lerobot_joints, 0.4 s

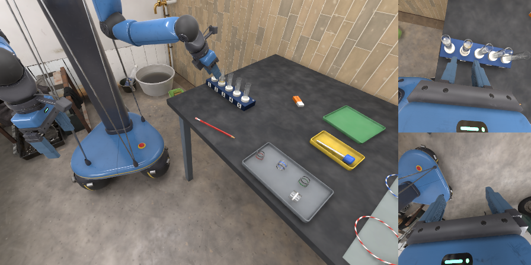R joints -32 15 88 0 -102 130, 459 25 85, 1 1 -100, 99 -13 1, 94. L joints 49 -9 112 -29 -87 -118, 225 552 101, -21 50 -84, 92 40 0, 36. Torso joints 656. Base. Camera 884 334 484, -66 16 -73, 23 97 0
{"right_j1.pos": -32.4, "right_j2.pos": 14.5, "right_j3.pos": 87.9, "right_j4.pos": 0.1, "right_j5.pos": -101.5, "right_j6.pos": 130.1, "right_grip.pos": 100, "left_j1.pos": 49.4, "left_j2.pos": -9.4, "left_j3.pos": 112.1, "left_j4.pos": -29.3, "left_j5.pos": -87.0, "left_j6.pos": -118.4, "left_grip.pos": 38, "t1.pos": 656.2, "forward.pos": 0.0, "left.pos": 0.0, "turn_left.pos": 0.0}

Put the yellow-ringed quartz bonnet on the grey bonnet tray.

{"right_j1.pos": -32.3, "right_j2.pos": 14.5, "right_j3.pos": 88.0, "right_j4.pos": 0.1, "right_j5.pos": -101.5, "right_j6.pos": 130.1, "right_grip.pos": 100, "left_j1.pos": 55.1, "left_j2.pos": -7.2, "left_j3.pos": 104.6, "left_j4.pos": -28.0, "left_j5.pos": -79.7, "left_j6.pos": -120.9, "left_grip.pos": 38, "t1.pos": 656.2, "forward.pos": 0.1, "left.pos": 0.1, "turn_left.pos": 0.0}
